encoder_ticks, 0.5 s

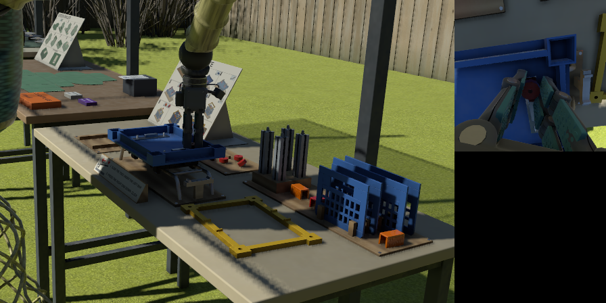R joints 113 28 42 118 -86 -49 100, 617 -98 130, 0 0 -100, -36 -93 0, 23. Torso joints 705. Base. Camera -112 -1554 562, 48 83 -27, 87 -49 5
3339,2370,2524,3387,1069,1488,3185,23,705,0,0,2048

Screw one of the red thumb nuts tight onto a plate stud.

3404,2296,2430,3388,1130,1590,3836,14,705,0,0,2048
